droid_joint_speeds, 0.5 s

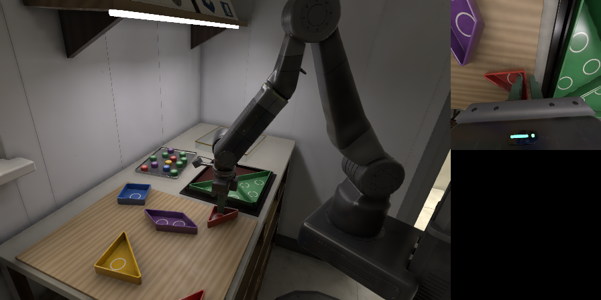R joints -46 41 106 0 33 14, 384 244 35, 0 0 -100, 54 -84 0, 16. Torso joints 469. Base. Camera -76 727 548, 63 -66 -42, -71 -71 6

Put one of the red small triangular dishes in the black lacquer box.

[0.00, -0.01, 0.00, 0.00, 0.01, 0.00, 1.00, 0.000, 0.000, 0.000, 0.000]
